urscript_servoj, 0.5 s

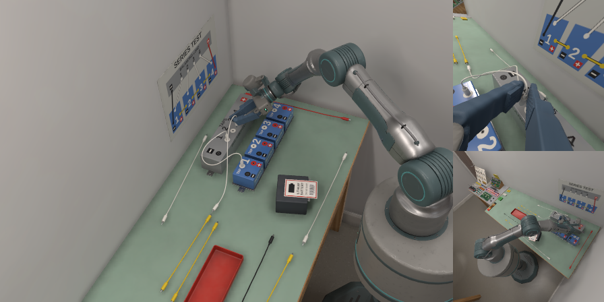R joints 28 70 69 77 61 50, 762 -150 161, 55 67 -49, 76 -65 -5, 10. Torso joints 313. Camera -12 893 1447, 41 -52 -75, -83 -56 -7
servoj([0.4896, 1.2181, 1.2069, 1.3505, 1.0685, 0.8736])
rq_move(226)
set_torso([0.313])

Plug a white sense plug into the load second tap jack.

servoj([0.4671, 1.3531, 0.9277, 1.1682, 1.1139, 0.9928])
rq_move(255)
